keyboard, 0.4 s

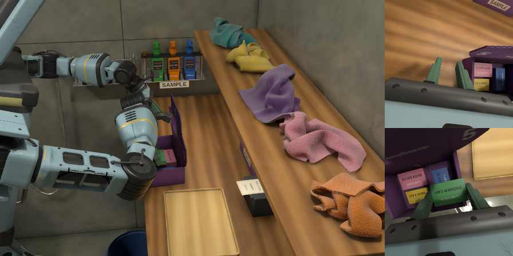R -109 829 1223, 31 95 6, 20 -1 -98, 69. L -117 821 1495, 60 80 -6, 8 -14 -99, 30. Base. Camera 937, 0 51 86, 100 -1 0

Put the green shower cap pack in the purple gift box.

R> a21 f6 w87 x3
